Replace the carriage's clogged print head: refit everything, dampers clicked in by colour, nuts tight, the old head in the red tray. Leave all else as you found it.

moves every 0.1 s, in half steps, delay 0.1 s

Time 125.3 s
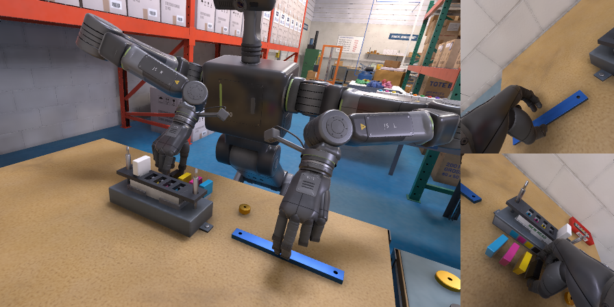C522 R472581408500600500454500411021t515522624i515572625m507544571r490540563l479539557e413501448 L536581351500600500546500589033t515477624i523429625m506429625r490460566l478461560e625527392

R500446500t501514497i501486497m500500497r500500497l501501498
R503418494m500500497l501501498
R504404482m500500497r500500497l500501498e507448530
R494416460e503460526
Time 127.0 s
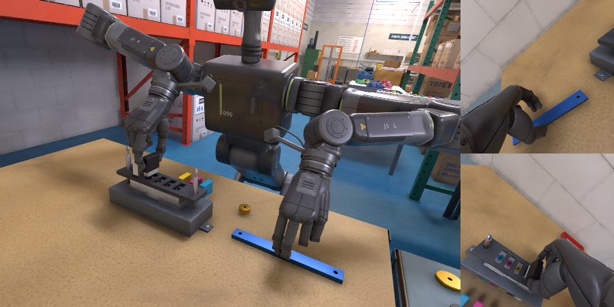C522 R464561385502600500455500411021t514522624i514572625m507545563r490543556l478542551e411496453 L536581351500600500546500589033t515477624i523429625m506429625r490460566l478461560e625527392

hold
hold
hold
R500504504
R500510504
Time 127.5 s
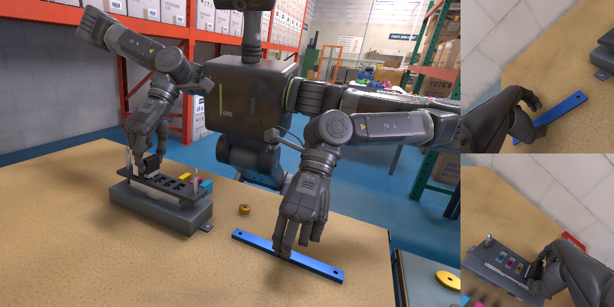C522 R464562385502600499455500411021t514522624i514572625m507545563r490543556l478542551e411496453 L536581351500600500546500589033t515477624i523429625m506429625r490460566l478461560e625527392

R500514504
R499512503
R499508503
hold
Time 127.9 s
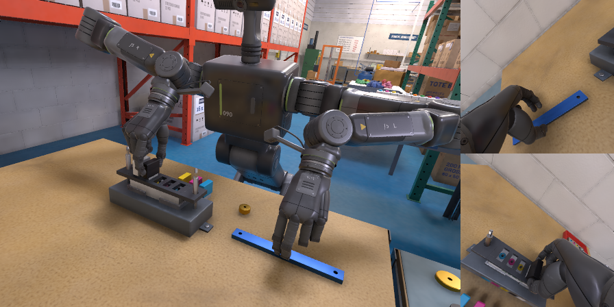C522 R464565385502600499455500411021t514522624i514572625m507545563r490543556l478542551e411497452 L536581351500600500546500589033t515477624i523429625m506429625r490460566l478461560e625527392

hold
R499500503t500507499i501493499
R499498503t500499500i500499500
Ri500501500
R499492503t500498500i500501500
R499474503t500498500i500502500
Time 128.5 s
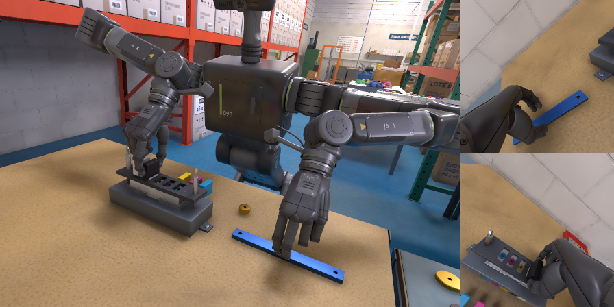C522 R464564385502600499455500411024t514520624i514574625m507545563r490543556l478542551e411497452 L536581351500600500546500589033t515477624i523429625m506429625r490460566l478461560e625527392

R501452506t500497500i500502500e503474514
R519446526t500497500i500504500e512462514
R541456551501500502500t501497500m500499504r500499502l500499501
R558488569t501497500m500498507r500498506l501498505
